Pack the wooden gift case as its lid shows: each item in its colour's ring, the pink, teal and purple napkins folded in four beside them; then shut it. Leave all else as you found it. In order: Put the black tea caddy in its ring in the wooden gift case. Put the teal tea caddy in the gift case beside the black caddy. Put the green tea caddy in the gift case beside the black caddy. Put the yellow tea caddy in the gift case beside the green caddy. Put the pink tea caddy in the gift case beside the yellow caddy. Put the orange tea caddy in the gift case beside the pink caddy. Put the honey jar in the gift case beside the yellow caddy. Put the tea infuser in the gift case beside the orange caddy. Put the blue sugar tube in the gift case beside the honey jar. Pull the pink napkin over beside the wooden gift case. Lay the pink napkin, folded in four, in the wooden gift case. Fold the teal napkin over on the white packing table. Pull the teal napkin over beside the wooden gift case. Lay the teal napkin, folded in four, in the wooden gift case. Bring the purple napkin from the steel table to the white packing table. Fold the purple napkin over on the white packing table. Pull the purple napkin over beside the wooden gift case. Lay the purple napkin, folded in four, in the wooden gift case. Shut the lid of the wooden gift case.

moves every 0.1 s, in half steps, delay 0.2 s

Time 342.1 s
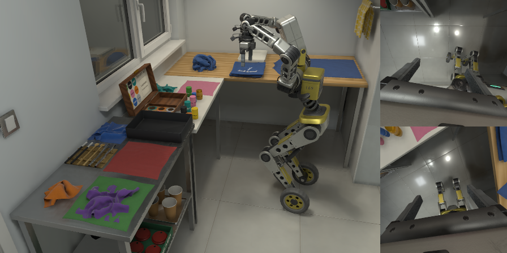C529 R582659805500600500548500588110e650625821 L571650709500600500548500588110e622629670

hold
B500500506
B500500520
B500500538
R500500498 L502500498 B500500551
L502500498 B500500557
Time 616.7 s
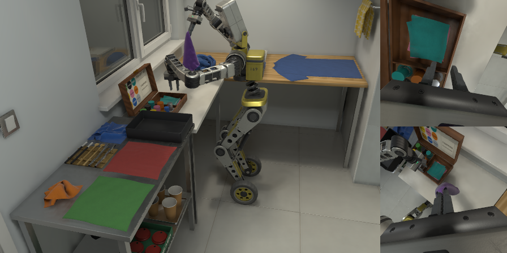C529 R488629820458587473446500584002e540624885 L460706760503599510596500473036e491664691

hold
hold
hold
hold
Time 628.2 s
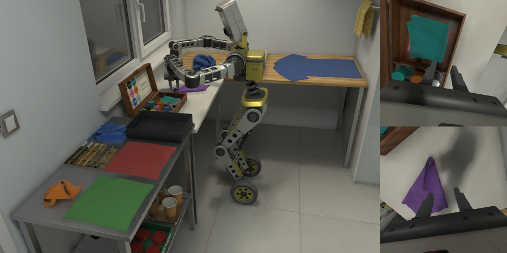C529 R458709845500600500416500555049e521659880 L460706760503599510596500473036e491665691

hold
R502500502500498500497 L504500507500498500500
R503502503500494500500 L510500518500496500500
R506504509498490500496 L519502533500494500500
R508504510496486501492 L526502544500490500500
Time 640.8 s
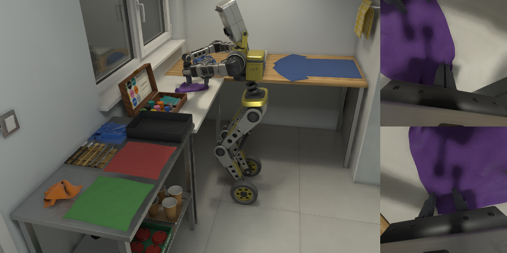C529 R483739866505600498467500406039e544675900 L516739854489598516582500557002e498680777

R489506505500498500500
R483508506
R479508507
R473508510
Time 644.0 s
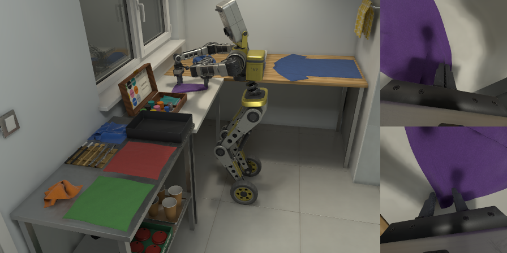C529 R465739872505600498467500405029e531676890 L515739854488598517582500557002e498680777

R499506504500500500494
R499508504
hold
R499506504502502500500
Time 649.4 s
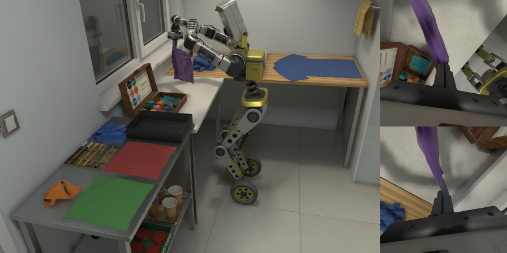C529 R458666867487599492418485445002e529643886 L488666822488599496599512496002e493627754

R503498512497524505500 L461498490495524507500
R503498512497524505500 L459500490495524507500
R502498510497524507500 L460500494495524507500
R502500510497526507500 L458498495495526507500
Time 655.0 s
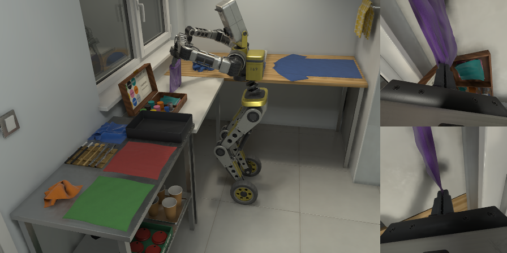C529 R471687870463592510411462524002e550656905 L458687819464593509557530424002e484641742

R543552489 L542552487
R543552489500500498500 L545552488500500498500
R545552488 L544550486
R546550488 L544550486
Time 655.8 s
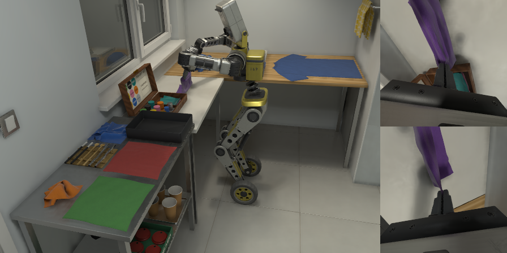C529 R491710865465593510410463524002e563665910 L477710814465593509558529424002e481649739

R545544488500500498500 L544544486e500510510
R545542488e522506506 L545540488500500498500e497514507
R545540488499502496500 L545538488499500496500
R543536489 L544536486
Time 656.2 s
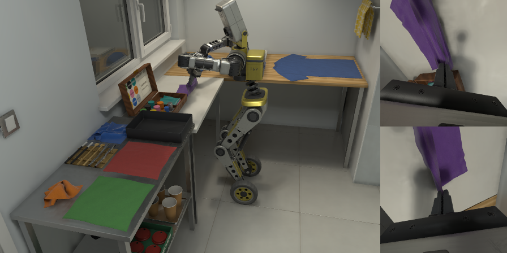C529 R501720862466593509410464524002e568667911 L487720811466594509558528424002e481653740

R545536488499500494500 L544536486499500496500
R545534488499500494500 L544534486499500494500
R545532488499500494500 L544532486496500493500
R541528489498500492500 L541526489497502495500
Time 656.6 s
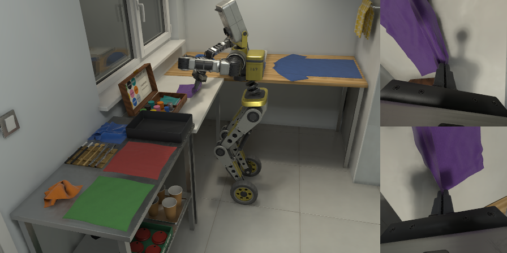C529 R511728860469595509409467525002e572669912 L497728808469595508559526424002e481658743

R533524493498500492500 L537522490499502494500
R518514496 L531518491498500492500
L525514493
L515508495497500497500
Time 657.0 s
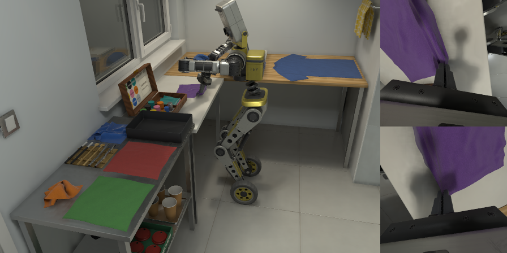C529 R519734858473596508407472525002e575671912 L506733806474596507560522423002e481662745

hold
hold
R506502499499500494500 L500502500499500496500
R511506495495500487500 L503506497498500492500
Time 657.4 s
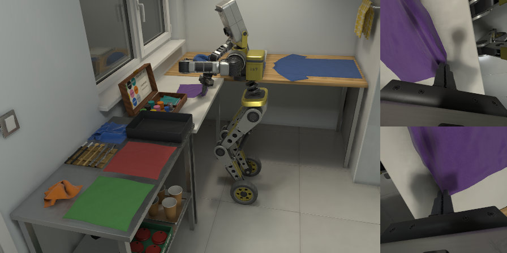C529 R519734858473596508407472525002e575671912 L509735805476597506560520423002e481662745

R517510492494500481500 L505508497495500487500
R523512491493500477500 L507510496494500483500
R525512491493500475500 L509510494494500483500
R523510493493500477513 L509506494496500482513
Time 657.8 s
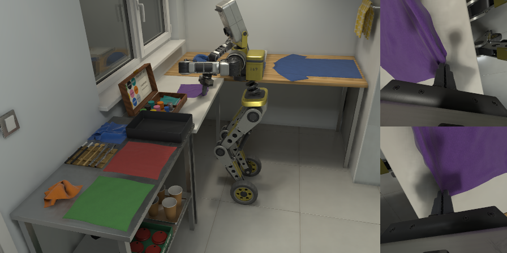C529 R522735856484599504405483526002e573671912 L510736805483599504562513422002e481664743

R520506496494500481500 L509504494497500484500
R516502497497500486515 L508502492497500488528
R514502497497500488500 L508502490498500490500
R512502499498500490511 L508500490498498492511
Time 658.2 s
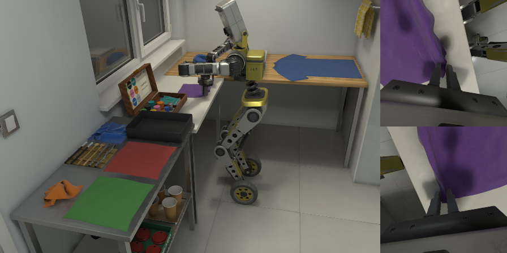C529 R526737855500600499403500526028e571672911 L512737803496600501563503422028e480666741

R512500499498500492500 L506500490
R512498499499500494511 L506498490500498500511
R509496502499500496500 L504498491500496500500
R507494503499500496500 L503494493500494500500
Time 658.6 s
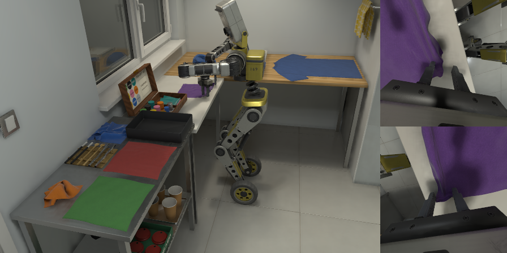C529 R529737855507600498404507526052e571672911 L513737801500600500563500423052e480667739

R500490502500500498500 L499488496500492500500
R495482503500500502500 L494482499500490500500
R489474505501500504500 L490474500500488500500e499482494
R485470505501500506497 L486470501500486500497e498476492
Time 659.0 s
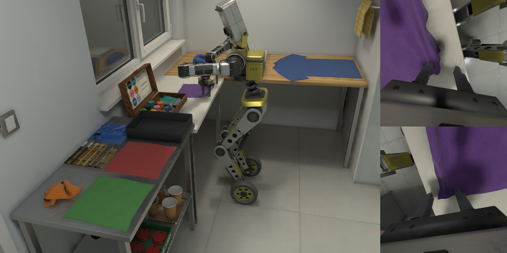C529 R530735855508600498404509526052e571671911 L513735800500600500567500426052e480666737

R483470508501500506500 L484468501500486500500
R479470509501500506500 L482470504500484500500
R473474508 L478474503500482500500
R467476509500500502500 L472476504500478500500
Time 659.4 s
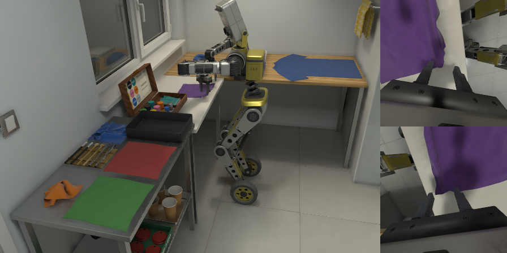C529 R527729857504600499404504526049e572668912 L510729800500600500575500434049e480661735

R460478513501500504500 L466478503500476500500
R456480514501500504497 L462480504500474500497
R454480514 L462482504500476500497
R458482513 L464484504500478500500
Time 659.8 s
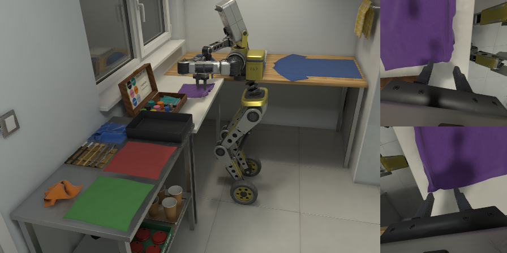C529 R519723859502600499403502526048e568667911 L504723801500600500585500448047e480659733

R467488509500500502500 L472488504500482500500
R477494507 L480492504500488500500
R489496505 L490496502
hold
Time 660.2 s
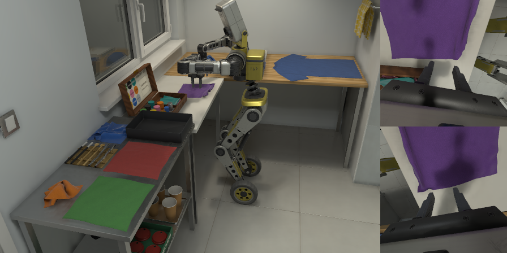C529 R510720861501600499403501526046e564667910 L497720801500600500592500461046e480658732

R500500500
hold
hold
hold
L502500500
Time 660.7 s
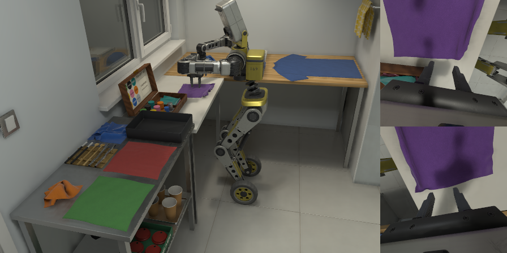C529 R510720862500600499403500526046e563666910 L496720802500600500593500462046e480658732

hold
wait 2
R496510501 L497510503500496500500
R492522502 L491522506500494500500
R488534503e491502498 L484534510500492500500
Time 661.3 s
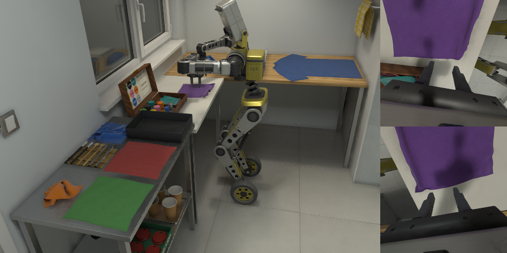C529 R509720862500600499403500526046e563667910 L496720802500600500593500463046e480658732

R486542503e491508496 L480540512500488500500e502514510
R487540505e491512496 L482542510500488500500e499514513
R491540504 L484540510500492502500
R492534502 L489536506500496500500
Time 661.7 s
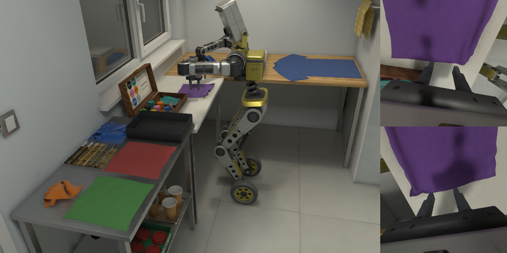C529 R507728862501600499403501526046e561669909 L492728804500600500595500470046e480662734

R494528501 L493528504500496500500
R498526500 L497524503
R498522500 L497522503
R498518500 L496518501
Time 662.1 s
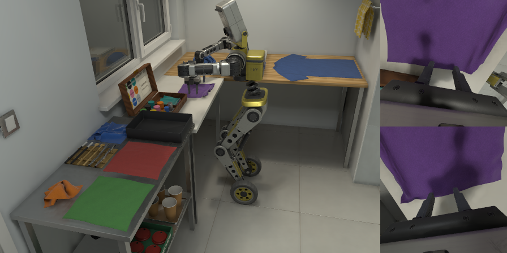C529 R505735863501600499403501526046e560671909 L490735805500600500596500474046e480666736

R500512500 L498512500
hold
L500500500500498500500
R498500500 L500500500
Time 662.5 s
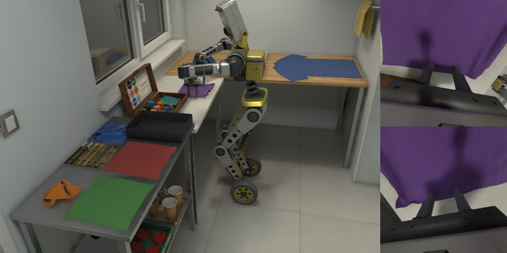C529 R505739863500600499403501526046e560672908 L490739805500600500596500474046e480668736

hold
R500500500
R500502500 L500504500
R500504500 L500506500
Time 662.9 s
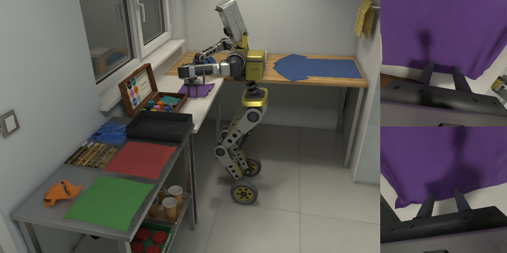C529 R505739863500600499403500526046e560672908 L490739805500600500597500474046e480668736

R500506500 L500508500
R500506500 L500508500
R500506500 L500510500
hold
